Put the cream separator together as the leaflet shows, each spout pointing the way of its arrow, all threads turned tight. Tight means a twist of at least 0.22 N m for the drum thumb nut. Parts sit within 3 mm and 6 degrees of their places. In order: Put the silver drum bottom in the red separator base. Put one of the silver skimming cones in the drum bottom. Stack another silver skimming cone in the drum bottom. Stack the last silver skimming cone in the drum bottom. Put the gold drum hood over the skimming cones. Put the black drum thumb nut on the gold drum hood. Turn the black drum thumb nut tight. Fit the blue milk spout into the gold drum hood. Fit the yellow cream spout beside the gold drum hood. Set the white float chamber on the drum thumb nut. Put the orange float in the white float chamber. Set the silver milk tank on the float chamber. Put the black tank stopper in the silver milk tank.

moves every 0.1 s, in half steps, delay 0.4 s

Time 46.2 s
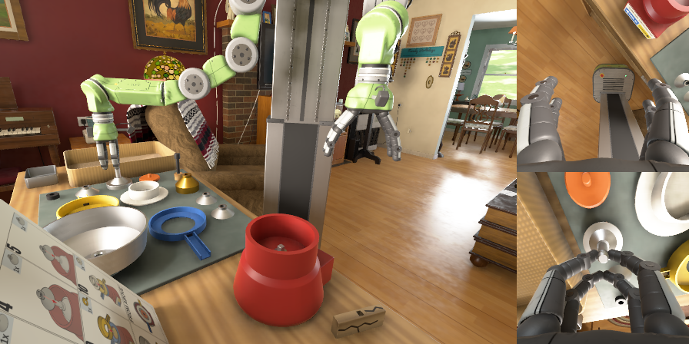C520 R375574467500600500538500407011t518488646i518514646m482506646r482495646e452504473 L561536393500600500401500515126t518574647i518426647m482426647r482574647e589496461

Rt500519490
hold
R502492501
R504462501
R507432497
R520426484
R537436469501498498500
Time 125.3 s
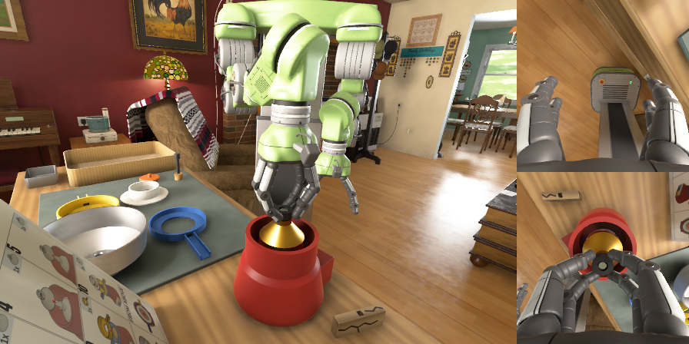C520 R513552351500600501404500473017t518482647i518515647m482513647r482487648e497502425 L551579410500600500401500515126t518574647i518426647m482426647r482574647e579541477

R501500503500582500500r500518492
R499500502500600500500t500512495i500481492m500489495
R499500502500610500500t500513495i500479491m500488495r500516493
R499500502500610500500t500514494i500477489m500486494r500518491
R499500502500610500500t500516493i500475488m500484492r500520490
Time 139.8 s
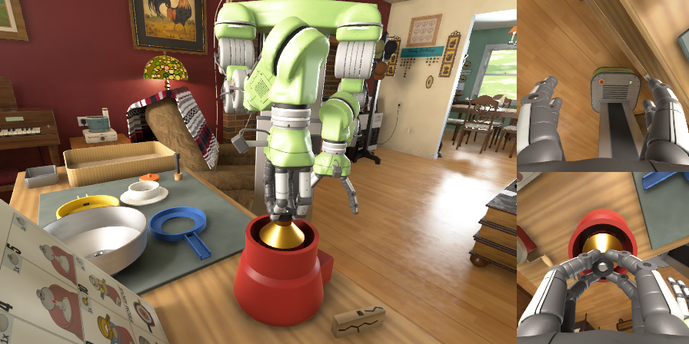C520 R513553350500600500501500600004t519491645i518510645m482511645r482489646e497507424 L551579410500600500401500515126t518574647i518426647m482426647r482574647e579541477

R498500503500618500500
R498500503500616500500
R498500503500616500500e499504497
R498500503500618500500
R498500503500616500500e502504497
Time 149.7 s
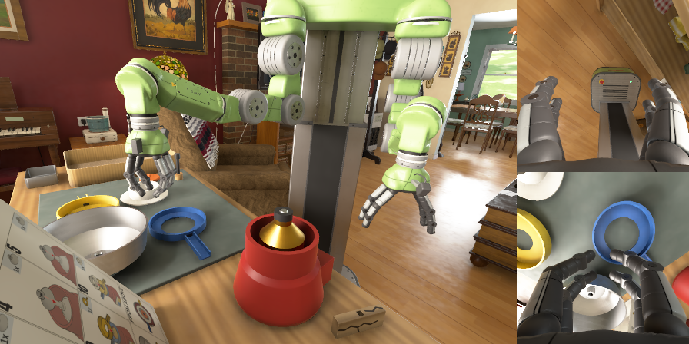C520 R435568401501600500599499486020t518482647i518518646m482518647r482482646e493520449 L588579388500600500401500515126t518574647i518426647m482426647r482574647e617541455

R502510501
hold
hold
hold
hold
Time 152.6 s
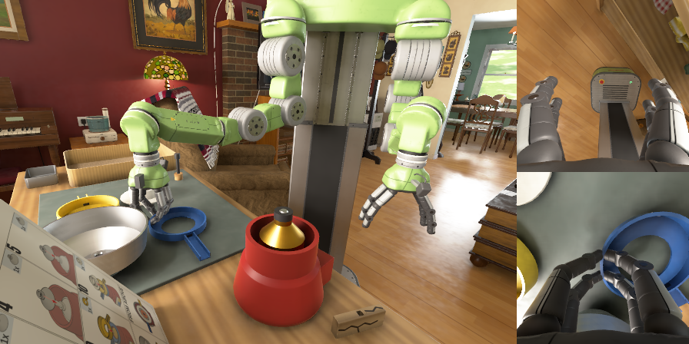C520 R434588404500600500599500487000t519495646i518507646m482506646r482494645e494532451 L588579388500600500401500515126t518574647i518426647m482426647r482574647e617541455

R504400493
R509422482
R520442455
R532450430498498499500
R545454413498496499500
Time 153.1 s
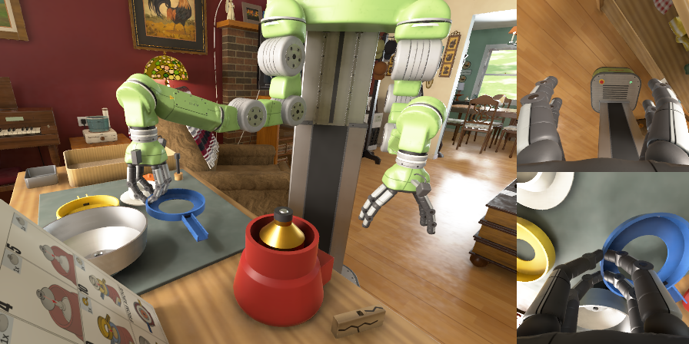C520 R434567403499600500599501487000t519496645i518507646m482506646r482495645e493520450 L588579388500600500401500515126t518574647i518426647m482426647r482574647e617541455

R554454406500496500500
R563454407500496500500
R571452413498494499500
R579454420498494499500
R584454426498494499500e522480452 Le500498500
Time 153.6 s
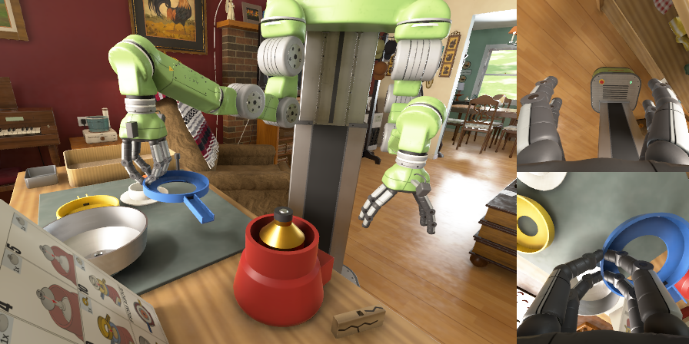C520 R442553387500600500599500488000t519496645i518507646m482506646r482495645e492512439 L588579388500600500401500515126t518574647i518426647m482426647r482574647e617541455

R593456434498494499500
R599456440498494499500
R601462451
R605470461498496499500t499532476
R601492470498496499500
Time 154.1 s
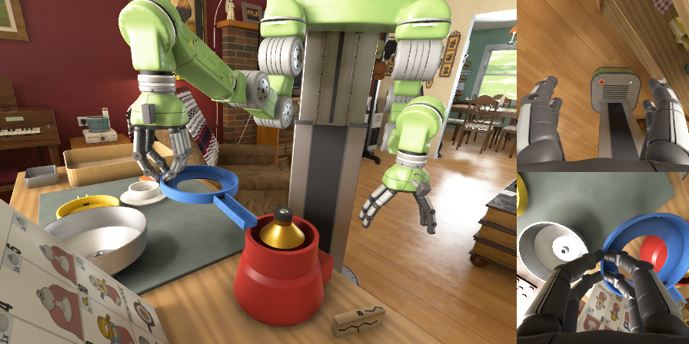C520 R462541364500600501600500493000t519496645i518507646m482506646r482495645e497504427 L588579388500600500401500515126t518574647i518426647m482426647r482574647e617540455

R591514478
R565534488
R538542496
R516536501
R503524502e501514503
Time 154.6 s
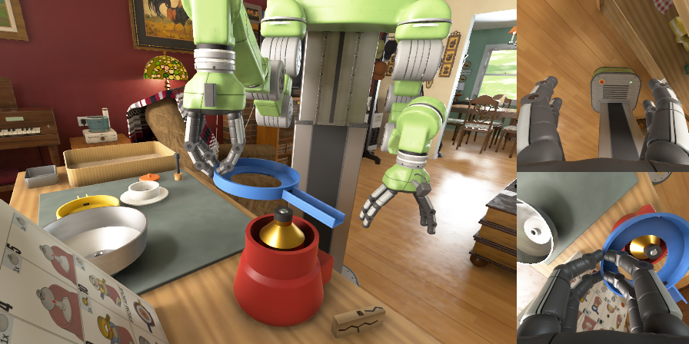C520 R489535352500600500600501497000t518496645i518507646m482506646r482495645e508501422 L588579388500600500401500515126t518574647i518426647m482426647r482574647e617540455

Re499502502
R499502502
R501500503
hold
R501498503
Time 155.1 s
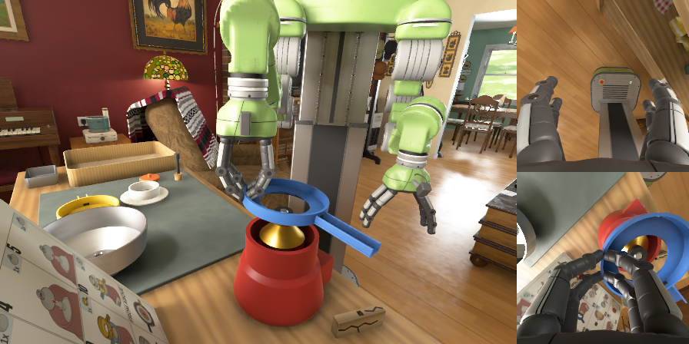C520 R496544351500600500600500497000t518496645i518507646m482506646r482495645e510507422 L588579388500600500401500515126t518574647i518426647m482426647r482574647e617540455

R498512503500498493500
R496528502502498487500e487508498
R496536502500498488500e490510501
R499538502e495516504
R501538503499500497500
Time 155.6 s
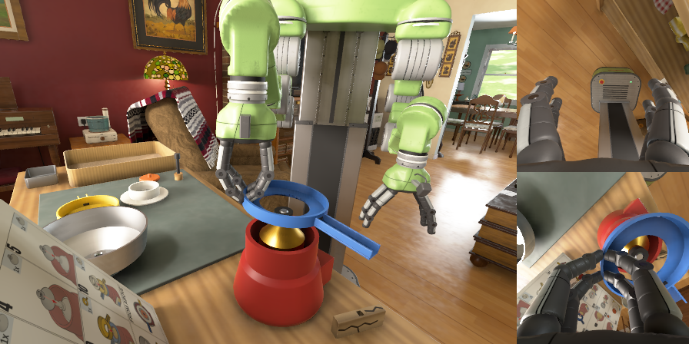C520 R496544351501600500600499498000t518496645i518507646m482506646r482495645e509509422 L588579388500600500401500515126t518574647i518426647m482426647r482574647e617540455

R502532504t499527483i501459470m501460469r501537472
R501526503500500500500t500511494i500482491m500482491r500516491
R501518503t500499500i500500501m500500501r500500501
R502510501t500499500i500501500m500501500r500499500
Rt500499499i500501499m500501499r500499499
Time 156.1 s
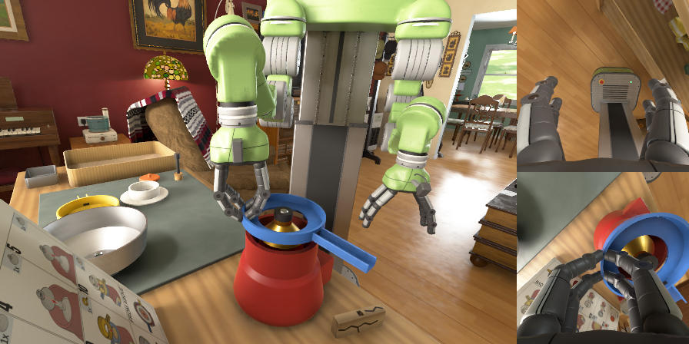C520 R496554351508600501600492499000t518496645i518507646m482506646r482495645e508513423 L588579388500600500401500515126t518574647i518426647m482426647r482574647e617540455

Rt500499499i500501499m500501499r500499499
Rt500496499i500504499m500505499r500496499
Rt500489501i500510500m500511500r500490501
Ri500508500m500509500
Rt500494501r500494501
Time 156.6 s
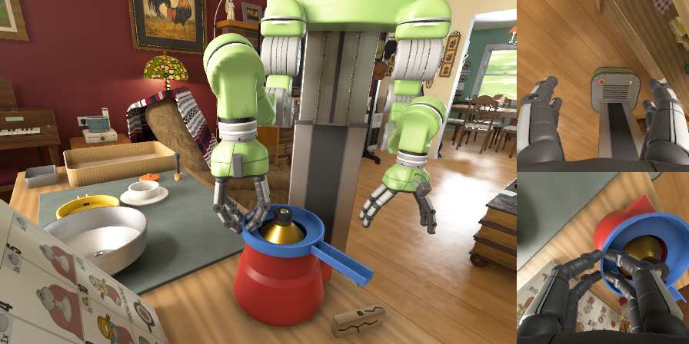C520 R496558351508600501600492499002t519492645i518510646m482509647r482491646e508515423 L588579388500600500401500515126t518574647i518426647m482426647r482574647e617540455

Ri500501500
R499498502
R498498503
hold
hold
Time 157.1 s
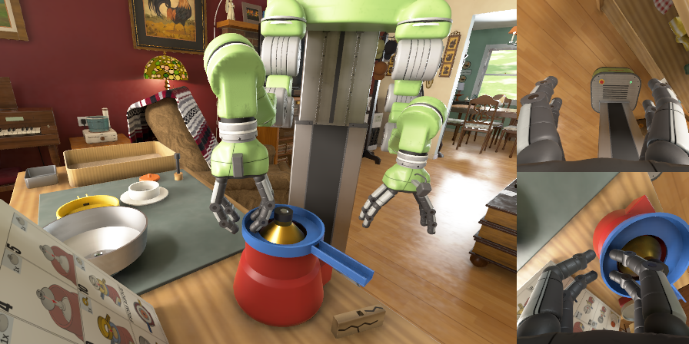C520 R496558351508600501600492499020t519482646i518518646m482518646r482482646e508515423 L588579388500600500401500515126t518574647i518426647m482426647r482574647e617540455

hold
R501468503
R497440505
R478434512499502502500
R456448524500506500500
R427468536502514501500
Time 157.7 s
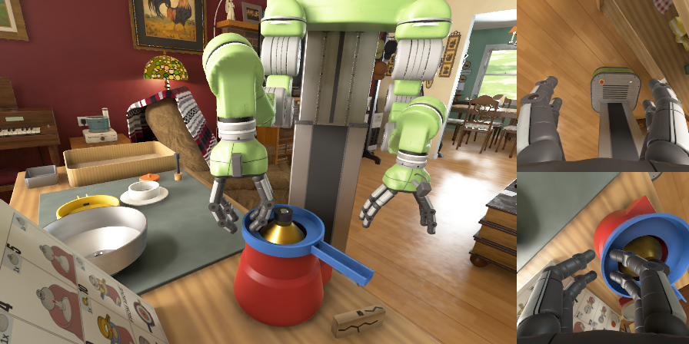C520 R496558351508600501600492499020t519482646i518518646m482519646r482482646e508514423 L588579388500600500401500515126t518574647i518426647m482426647r482574647e617540455

R403488546501524503500
R391510553501530503500
R387520555501532503500
R389526556501534503500
R390526555502536504500
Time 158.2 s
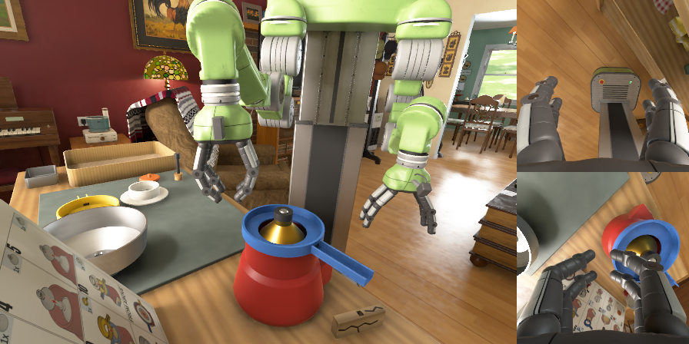C520 R481545358507600500599493488020t519482646i518518646m482519646r482482646e503506427 L588579388500600500401500515126t518574647i518426647m482426647r482574647e617540455

R388526554501536506500
R388524554501536506500
R390524555502536504500e450510510
R388524554502536504500
R388524554501536506500
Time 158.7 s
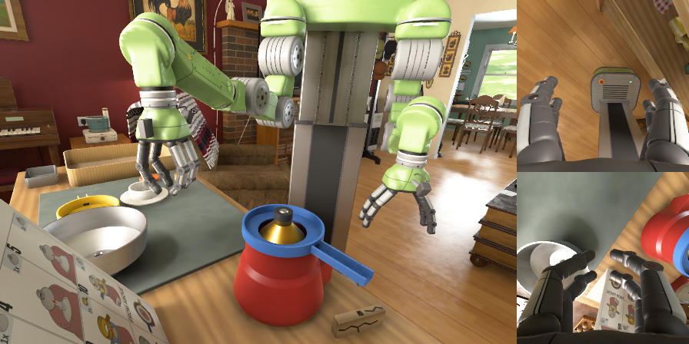C520 R453551371505600499592495460020t519482646i518518646m482519646r482482646e491512432 L588579388500600500401500515126t518574647i518426647m482426647r482574647e617540455

R388524554501534506500
R391524553501530503500
R395524551501526503500
R412532543499518504500
R436540532499508504500
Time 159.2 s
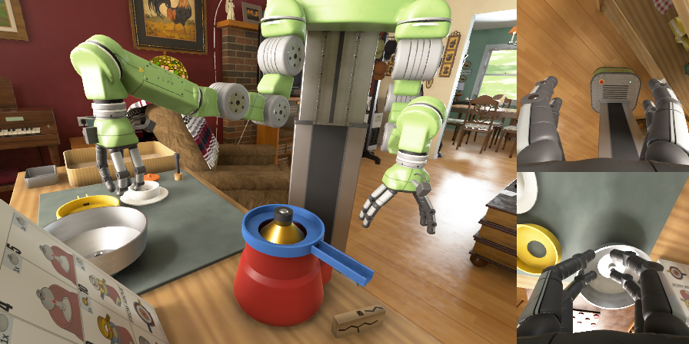C520 R419559387502600500571499430020t519482646i518518646m482519646r482482646e476515435 L588579388500600500401500515126t518574647i518426647m482426647r482574647e617540455

R466550516e482512505
R490554505e498518503
R503542499e503522499 Le499498497
R504526498
R503510499
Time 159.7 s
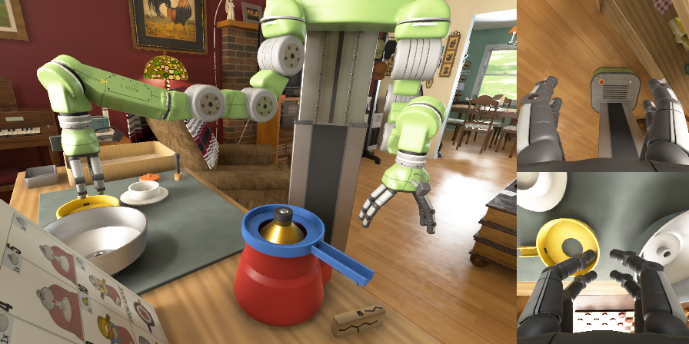C520 R398568397501600500561499421020t519482646i518518646m482519646r482482646e463516437 L588579388500600500401500515126t518574647i518426647m482426647r482574647e617540455

hold
hold
hold
hold
hold
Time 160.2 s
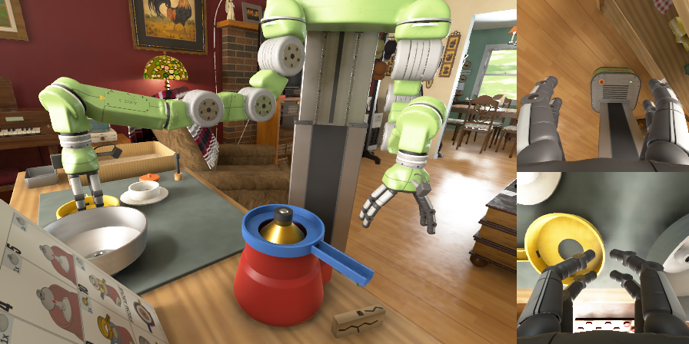C520 R398576397500600500561500421020t519482646i518518646m482519646r482482646e463520437 L588579388500600500401500515126t518574647i518426647m482426647r482574647e617540455

R504498501
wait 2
R502496501
hold
R503500502t500502500i500498500m500498500r500502500
R505522503500498500500t500505500i500496500m500496500r500505500
R504542505500496500500m500496500
R504546505t500505500i500496500m500496500r500505500
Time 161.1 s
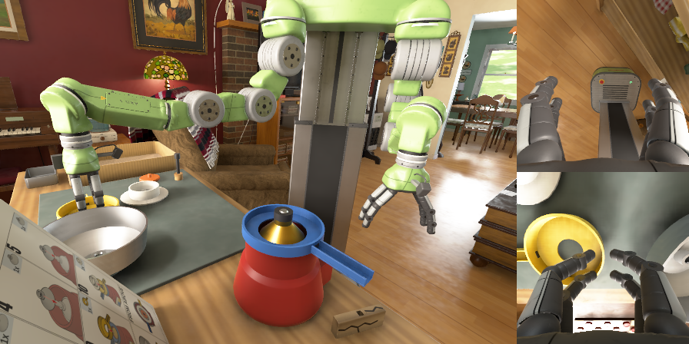C520 R398576396500600500561500421020t519482646i518518646m482519646r482482646e464520437 L588579388500600500401500515126t518574647i518426647m482426647r482574647e617540455

R502536504t500505500i500496500m500496500r500505500
R502520501t500505500i500496500m500496500r500505500
Rt500505500i500496500m500496500r500505500
Rt500505500i500496500m500495500r500505500
R503498502t500504500i500496500r500505500
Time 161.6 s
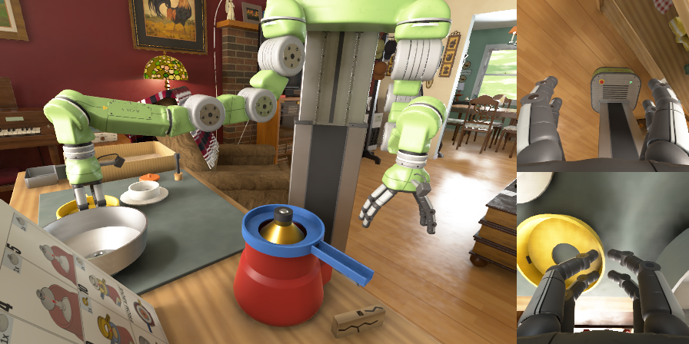C520 R398585397500600500563500422010t519488646i518514646m482514646r482488647e464524437 L588579388500600500401500515126t518574647i518426647m482426647r482574647e617540455

Rt500499500i500501500m500495500
Rt500513493i500481490m500481490r500519490
Rt500526483i500463475m500464475r500536474
Rt500535474i500454461m500454460r500546458
R502490501i500455462
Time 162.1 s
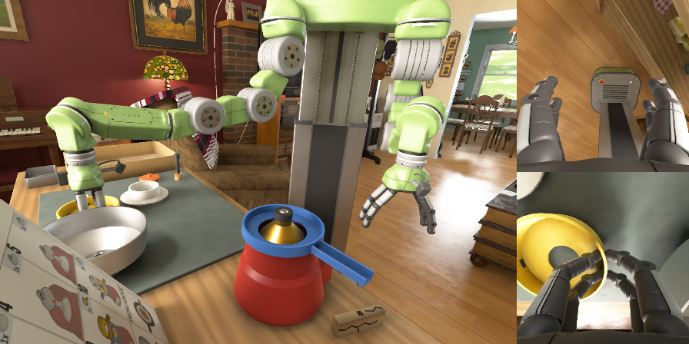C520 R398586397500600500563500422001t519493647i518510647m482510647r482493647e464524437 L588579388500600500401500515126t518574647i518426647m482426647r482574647e617540455

R502460501i500456463m500456462r500544460
R503428502t500532476
R506400502
R511388498
R524400489
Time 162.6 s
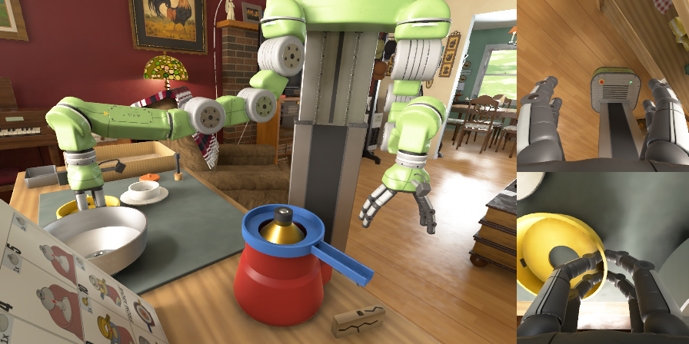C520 R398584397500600500563500422000t518496645i518507645m482507645r482495646e464523437 L588579388500600500401500515126t518574647i518426647m482426647r482574647e617540455

R543424482
R570448469503498499500
R595462457
R609468450501498498500
R614468450e563484491
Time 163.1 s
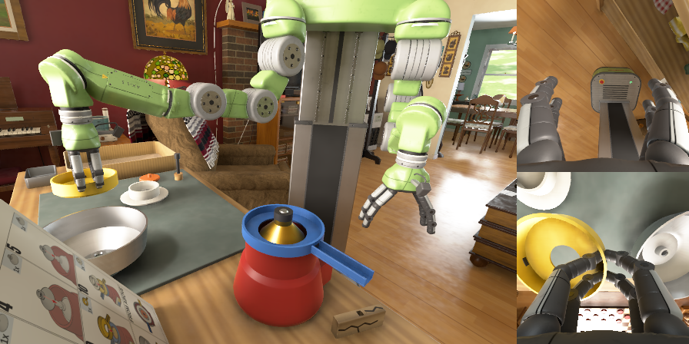C520 R403559395500600499563500422000t518496645i518507645m482507645r482495646e467513436 L588579388500600500401500515126t518574647i518426647m482426647r482574647e617540455

R615470449501498498500e564478494 Le499510497
R615472449e559484491
R615474449501498498500e555488488
R615470449e550486485 Le498500499
R614472450501496498500
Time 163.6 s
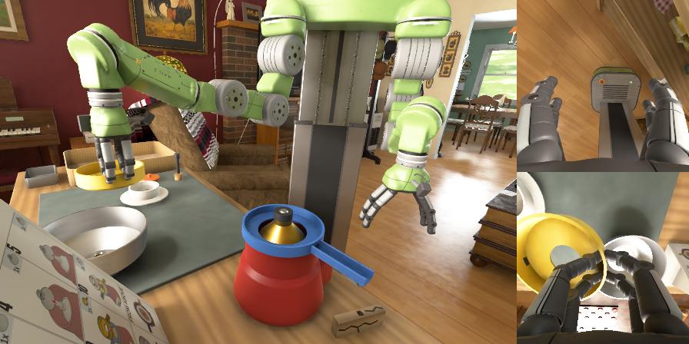C520 R431550382499600500564500423000t518496645i518507645m482507645r482495646e483510434 L588579388500600500401500515126t518574647i518426647m482426647r482574647e617540455

R615470449
R615470449
R614470450500498500500
R612470449
R611470451500498500500
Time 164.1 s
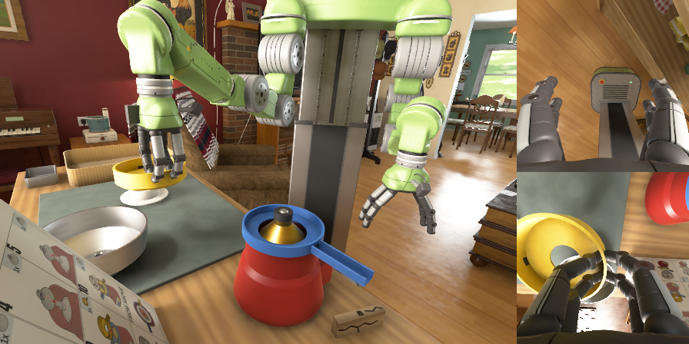C520 R464542366500600500566500425000t518496645i518507645m482507645r482495646e497507431 L588579388500600500401500515126t518574647i518426647m482426647r482574647e616541455

R611470451499498497500
R614470450499498497500
R612472449498498499500
R608476451498498499500
R603492455500498500500
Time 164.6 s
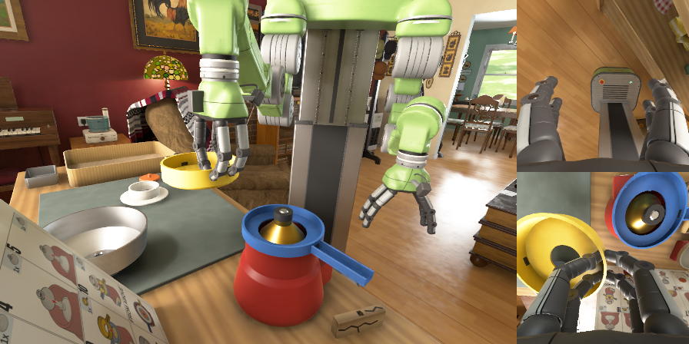C520 R491535354499600500567501426000t518496645i518507645m482507645r482495646e508501423 L588579388500600500401500515126t518574647i518426647m482426647r482574647e617541455

R593512460e540510461
R565534471e528526473
R535544483e516534487
R513538494e505530496 Le499500497
R503524502e501520503
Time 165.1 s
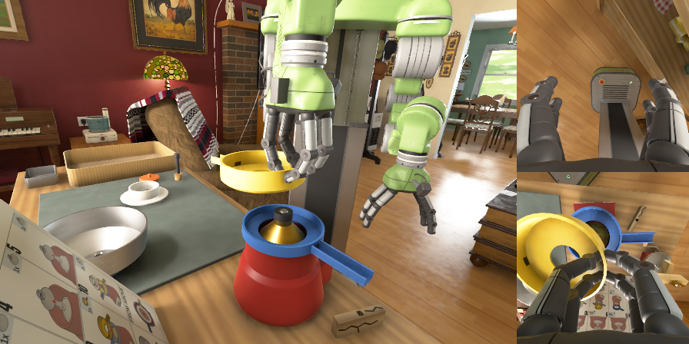C520 R520533341499600501568501427000t518496645i518507645m482507645r482495646e520497412 L588579388500600500401500515126t518574647i518426647m482426647r482574647e617541455

R498512503e499510502 Le499498497
hold
hold
hold
R501498503
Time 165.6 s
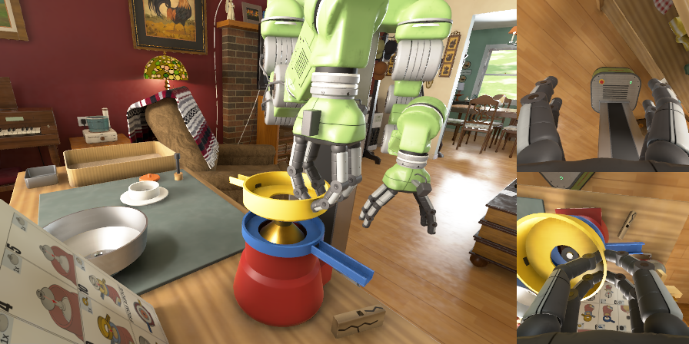C520 R525541338500600500568500427000t518496645i518507645m482507645r482495646e522503411 L588579388500600500401500515126t518574647i518426647m482426647r482574647e617541455

hold
R499498504
hold
R498498503
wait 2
R502516501505498503500t501532476i499456464m499456463r499545459
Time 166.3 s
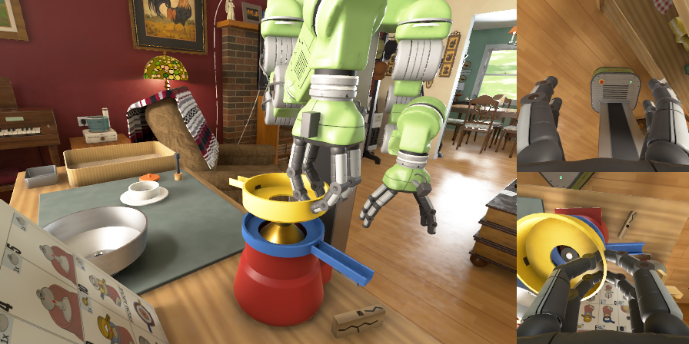C520 R524541338500600500568500427000t518496645i518507645m482507645r482495646e522503411 L588579388500600500401500515126t518574647i518426647m482426647r482574647e617541455

R503532499511498505500
R503540499509498504500
R500538500t501526483i499464475m499464474r499537472
R501532503t500509496i500486494m500486494r500515493
R499520504t500499500i500500501m500500501r500500501
R499510504t500499500i500501500m500501500r500499500
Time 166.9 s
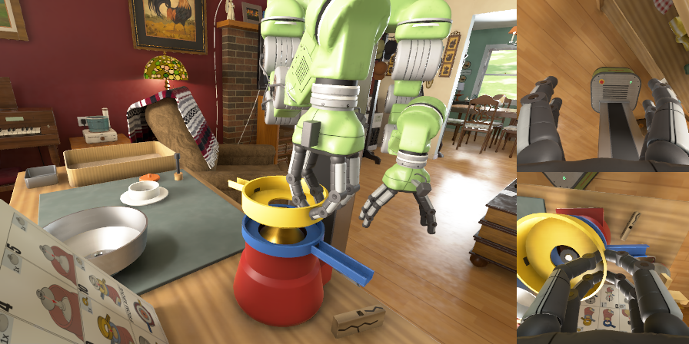C520 R525546338498600505569505428000t518496645i518507645m482507645r482495646e522504409 L588579388500600500401500515126t518574647i518426647m482426647r482574647e616541455

Rt500499499i500501499m500501499r500499499
Rt500499499i500502499m500501499r500499499
Rt500495499i500505499m500505499r500494499
Rt500489500i500511500m500510500r500488499
R499498502t500491501i500508501m500509501r500490500
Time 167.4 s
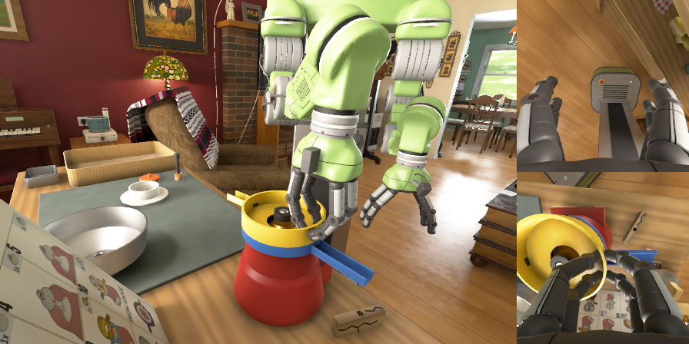C520 R525552338497600506569506428001t518493646i518509646m482509646r482493647e523509409 L588579388500600500401500515126t518574647i518426647m482426647r482574647e617541455

Ri500504501m500505501r500494501
R499492502i500500501m500501501
R499466502
R492442504
R470438509
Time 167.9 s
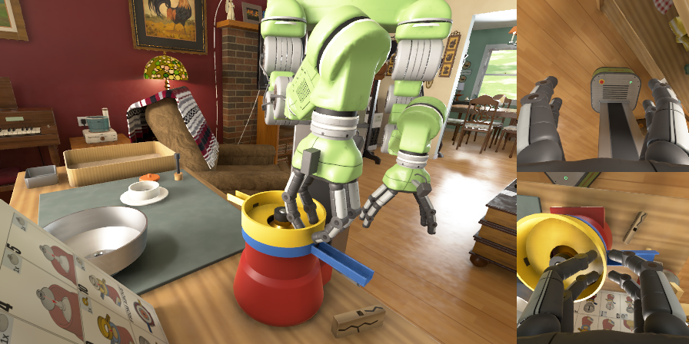C520 R525552338497600506569506428020t518483646i518518646m482518646r482483646e522509409 L588579388500600500401500515126t518574647i518426647m482426647r482574647e617541455

R444450516t500496500i500504500m500503500r500497500
R415472523500502500500t500491500i500509500m500509500r500491500
R394490531500504500500t500486500i500515500m500514500r500486500
R384500539500506500500t500483500i500517500m500517500r500482500
R383504543500506500500t500482500i500519500m500519500r500481500
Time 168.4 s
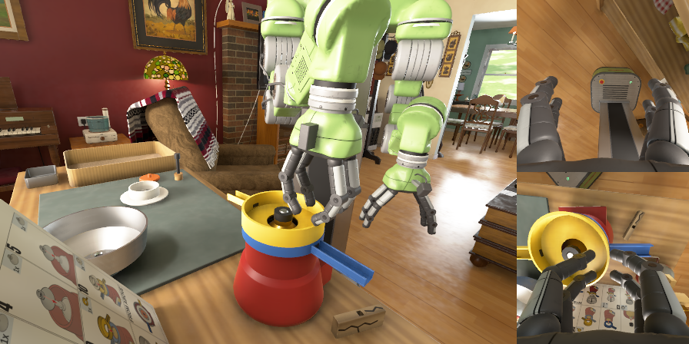C520 R520542339497600506569506428020t518482646i518518646m482518647r482482647e520499410 L588579388500600500401500515126t518574647i518426647m482426647r482574647e617541455

R384506549500504500500t500482500i500519500m500519500r500481500
R388506554500504500500t500483500i500519500m500519500r500481500
R392510559497506501500t500488500m500514500
R393516564499506502500i500508500
R397522569499506502500
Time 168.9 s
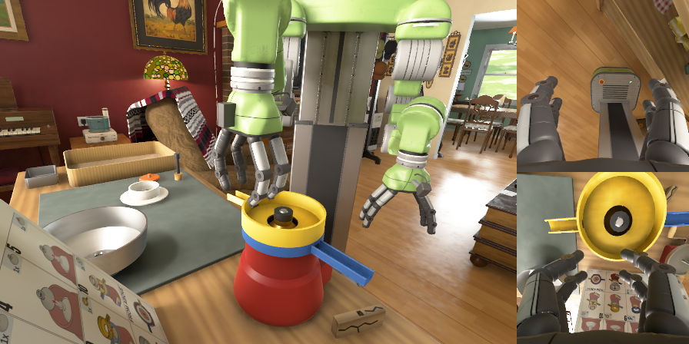C520 R491540348498600505566505425064t518459647i518539647m482539647r482461647e507500418 L588579388500600500401500515126t518574647i518426647m482426647r482574647e616541455

R402526572500508500500t500499500
R406526577500508500500
R411526581499506502500
R417526587499506502500
R421526592500506500500
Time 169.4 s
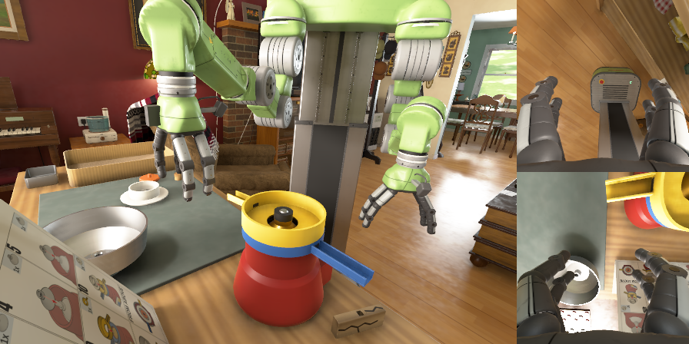C520 R459545366499600503561503421095t518445647i518556647m482556647r482445647e496505429 L588579388500600500401500515126t518574647i518426647m482426647r482574647e616541455

R426524595500506500500
R431526598499506502500
R435526603499506502500
R440526606500506500500
R446526608500506500500
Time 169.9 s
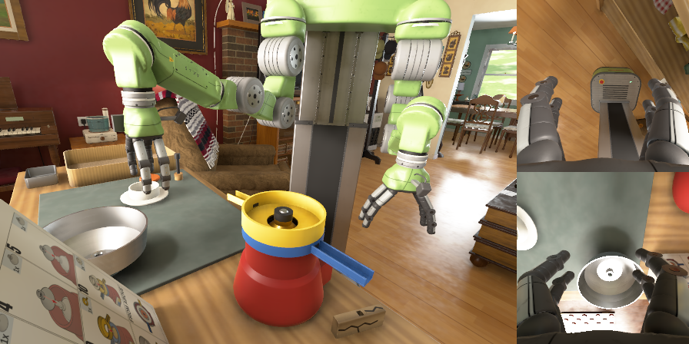C520 R438552387500600502557502418096t518444647i518556647m482556647r482445647e489511441 L588579388500600500401500515126t518574647i518426647m482426647r482574647e616541455

R451526611500506500500
R454526614499506502500
R460526612
R468526608502502501500
R474530595502502501500
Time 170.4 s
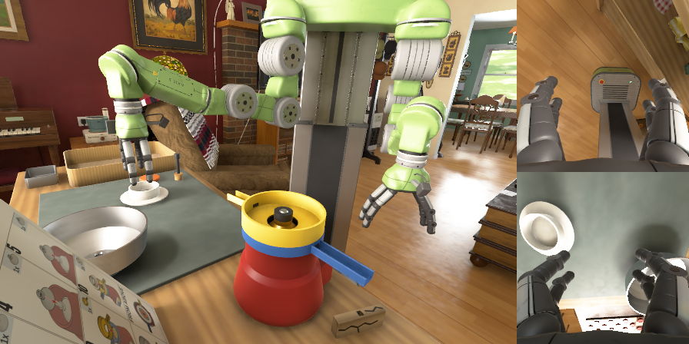C520 R421560415500600500552500415096t518444647i518556647m482556647r482445647e486516453 L588579388500600500401500515126t518574647i518426647m482426647r482574647e616541455

R482538567
R491544542
R498536518
R501524506
R503510499
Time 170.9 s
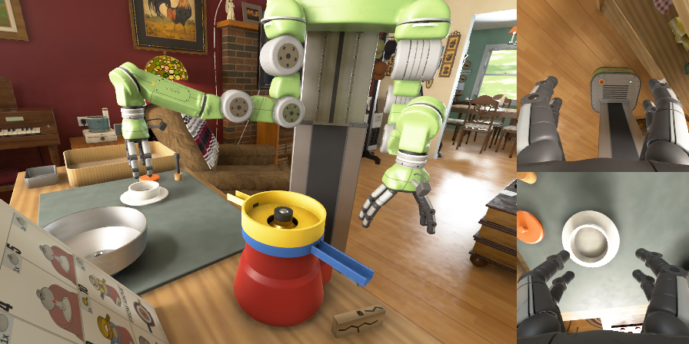C520 R411568443500600499550499413096t518444647i518556647m482556647r482445647e484521462 L588579388500600500401500515126t518574647i518426647m482426647r482574647e616541455

hold
R502498501
hold
R502504501
R503526499
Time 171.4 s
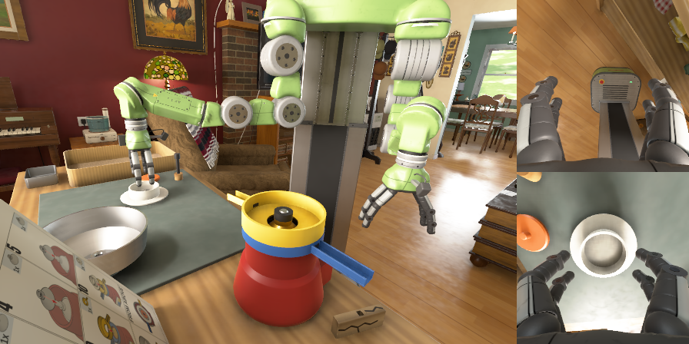C520 R411575446500600500550500413096t518444647i518556647m482556647r482445647e485525463 L588579388500600500401500515126t518574647i518426647m482426647r482574647e616541455

R506546499t500504500i500498500m500498500r500502500
R504548501t500510500i500492500m500493500r500508500
R502538501t500512500i500489500m500489500r500511500
R502520501i500489500m500489500r500511500
Rt500495500i500499500m500500499r500500499
Rt500502500i500490500m500490500r500509500
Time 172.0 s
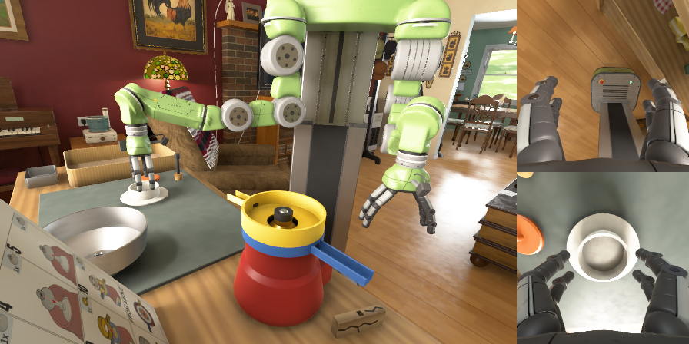C520 R411582446500600500550500413093t518446647i518555647m482555647r482446647e486529463 L588579388500600500401500515126t518574647i518426647m482426647r482574647e616541455

Rt500510500i500480499m500480499r500520499
Rt500516499i500473497m500474498r500527497
Rr500527497
hold
Ri500476497r500527497
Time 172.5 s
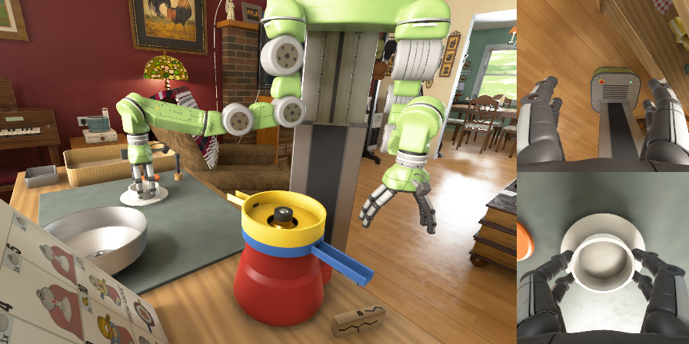C520 R411586446500600500550500413079t518452647i518547647m482547647r482452647e486530463 L588579388500600500401500515126t518574647i518426647m482426647r482574647e616541455

hold
hold
R503500499
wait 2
R503496499
R502474489
R502448475
R503430447500496500500
R508424419500494500500
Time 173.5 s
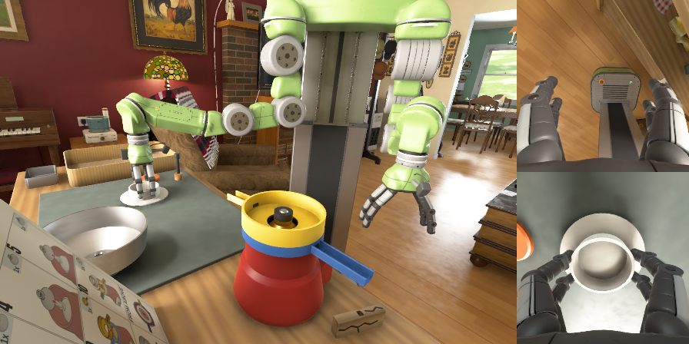C520 R411586446500600500550500413078t519452647i518546647m482547647r482452647e486530463 L588579388500600500401500515126t518574647i518426647m482426647r482574647e616541455

R511420402500490500500
R516420398500486500500
R520428401500484500500e483466453 Le500498500
R525438399498482499500
R534450393498478499500
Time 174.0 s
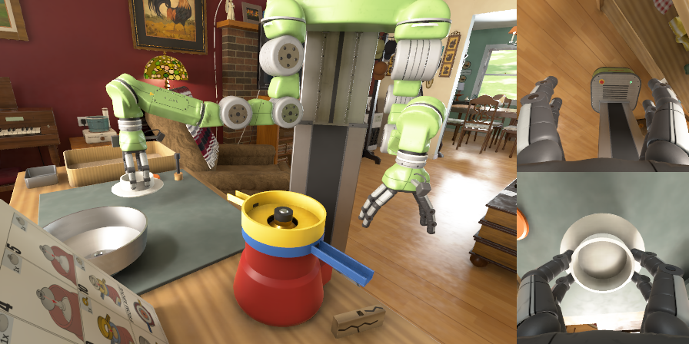C520 R412569429500600500554500416078t519452647i518546647m482547647r482452647e483522456 L588579388500600500401500515126t518574647i518426647m482426647r482574647e616541455

R542458389497476501500
R550464387497474501500
R560464391500472500500
R568462396500470500500
R578462403498470499500
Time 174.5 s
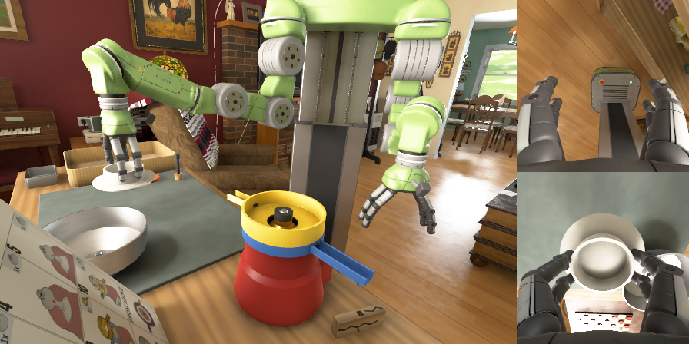C520 R420554400500600500568500427078t519452647i518546647m482547647r482452647e480513443 L588579388500600500401500515126t518574647i518426647m482426647r482574647e616541455

R587464411497468501500
R593464420497468501500
R602464428498468499500
R608462437498470499500
R613464448498472499500
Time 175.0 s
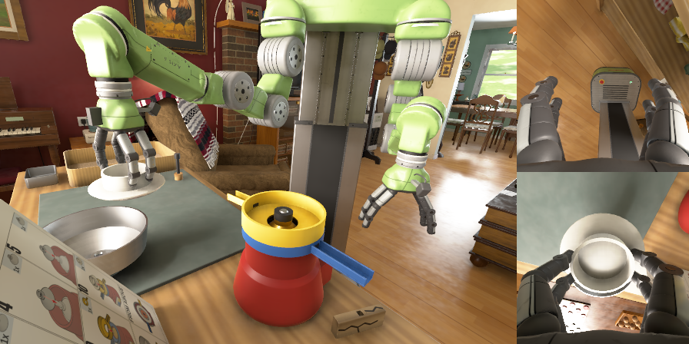C520 R439545372500600501586501449078t519452647i518546647m482547647r482452647e485505429 L588579388500600500401500515126t518574647i518426647m482426647r482574647e617541455

R618464455500472500500
R620464466500474500500
R623462473498478499500
R625464481499480497500
R624470486498482499500
